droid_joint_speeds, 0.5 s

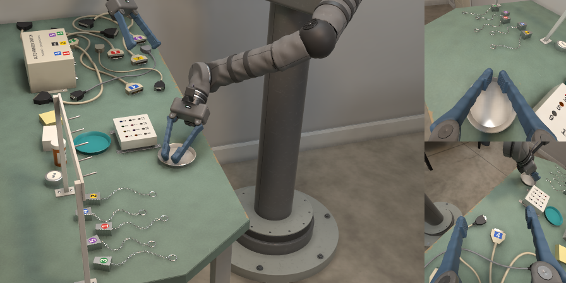R joints 26 72 -34 113 134 -68 110, 453 -241 147, 14 77 -62, 92 13 38, 124. L joints 77 15 -113 81 42 -86 -43, 719 97 32, 82 21 -53, 25 -97 0, 12. Camera 1866 1102 1128, -66 -50 -57, -62 79 3

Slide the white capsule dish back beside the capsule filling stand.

[0.00, 0.00, 0.00, 0.00, 0.00, 0.00, 0.00, 0.00, 0.03, 0.02, 0.02, 0.07, 0.04, -0.06, 0.01, 0.90]
